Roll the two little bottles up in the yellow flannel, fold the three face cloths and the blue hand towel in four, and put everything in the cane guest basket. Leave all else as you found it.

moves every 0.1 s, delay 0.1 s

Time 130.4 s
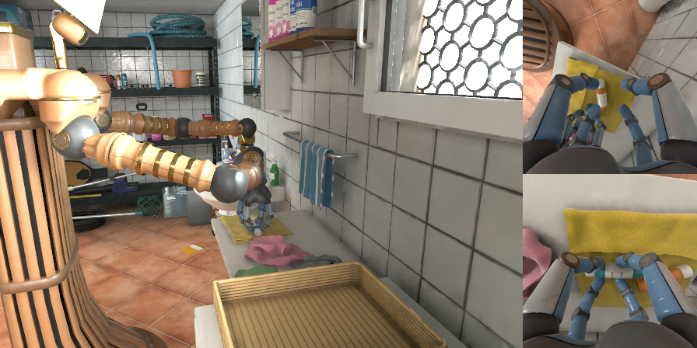C514 R492645599500600500543500590037t500473678i528499678m498529679r471501678e475570496 L484622642499600500510500600060t500540679i540500679m500460679r460500679e402559707

hold
R499500499
hold
Ri491507496m507489495r507494497
Rt500505498i493504497m504491496r505496498
Rt500502499i498502499m502497499r502498499
Rt500499500i501500500m500501500r499500500
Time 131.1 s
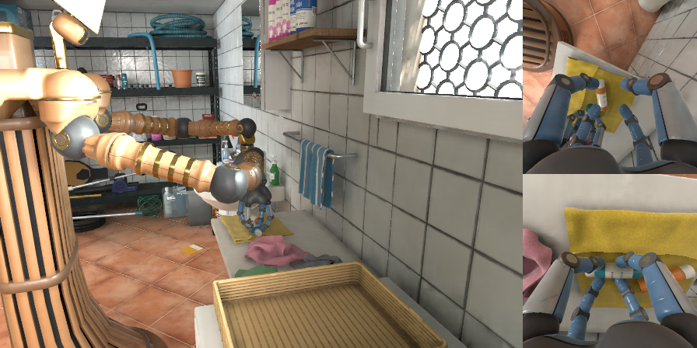C514 R492645598500600500543500590038t500472679i528499678m498529679r471501678e475570495 L484622643499600500510500600060t500540679i540500679m500460679r460500679e402559707

Rt500499500i501500500m500501500r499500500
Rt500498500i502500500m500502500r498499500
Rt500497500i503501500m501502500r498499500
Rt500493500i507501500m501506500r494499500
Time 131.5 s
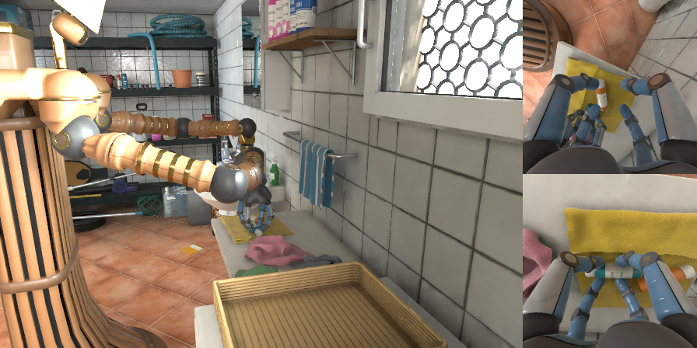C514 R492645598500600500543500590043t500470679i530499678m498532679r469501678e475570495 L484622643499600500510500600060t500540679i540500679m500460679r460500679e402559707

Rt500491500i508501500m502507500r489499501
Rr492499501
Rt500497500r497499501
hold
